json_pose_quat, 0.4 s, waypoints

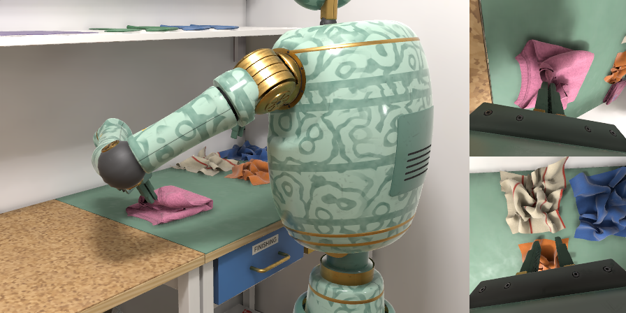R 611 -320 923, 21 4 -98, 21 -98 1, 30. L 479 185 852, -1 -53 -85, -5 -85 53, 3. Base. Camera -598 1112 1312, 63 -74 -24, -76 -65 0
{"right": {"position": [0.611, -0.320, 0.923], "rotation": [0.009, -0.989, -0.105, -0.107], "gripper": 0.030}, "left": {"position": [0.479, 0.185, 0.852], "rotation": [0.277, 0.961, -0.025, 0.004], "gripper": 0.003}, "base": [0.000, 0.000, 0.000]}

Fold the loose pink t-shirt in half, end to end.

{"left": {"position": [0.479, 0.196, 0.852], "rotation": [0.259, 0.966, -0.026, 0.007], "gripper": 0.022}}
